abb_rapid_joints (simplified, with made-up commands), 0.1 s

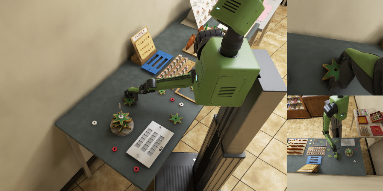R joints -12 19 88 -35 66, 445 -301 1, 31 30 -90, 69 -72 0, 31, tips 17 16 110, 15 79 109, 6 44 74, -10 41 65. Torso joints 891. Base. Camera 336 644 1159, 1 -65 -76, -100 -2 1
MoveAbsJ [-11.7,19.0,88.1,-35.1,65.5], v10, fine, tool0;
g_MoveTo 30.6;
Set_thumb [17.4,15.6,110.3];
Set_index [15.5,78.8,109.4];
Set_middle [6.4,43.5,73.6];
Set_ring [-9.8,40.7,65.2];
Set_torso [890.5];
Set_base [0.0,0.0,0.0];

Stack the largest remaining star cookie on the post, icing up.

MoveAbsJ [-12.2,19.4,89.8,-36.5,65.8], v80, fine, tool0;
g_MoveTo 15.2;
Set_thumb [16.3,18.4,112.5];
Set_index [16.6,71.8,107.9];
Set_middle [6.4,43.5,71.0];
Set_ring [-9.8,40.7,62.7];
Set_base [0.1,0.0,0.0];
